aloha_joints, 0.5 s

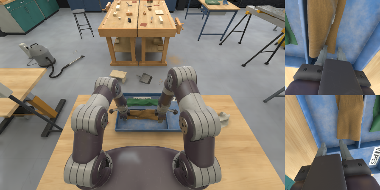R joints -10 40 27 104 -1 8 -79, 397 -130 896, 1 0 -100, 100 0 1, 45. L joints -7 51 34 81 1 14 -84, 439 141 826, -1 0 -100, -100 0 1, 34. Torso joints 806. Base. Head 0 52. Camera 19 0 1675, 61 0 -79, 0 -100 0
[-0.124, 0.898, 0.593, 1.417, 0.021, 0.237, -1.469, 0.36, -0.175, 0.697, 0.465, 1.824, -0.022, 0.144, -1.376, 0.48, 0.806, 0.000, 0.000, 0.000, 0.000, 0.909]

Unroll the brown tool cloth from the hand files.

[-0.119, 0.961, 0.563, 1.347, 0.022, 0.274, -1.474, 0.36, -0.187, 0.702, 0.473, 1.828, -0.013, 0.130, -1.372, 0.48, 0.806, 0.000, 0.000, 0.000, 0.000, 0.909]
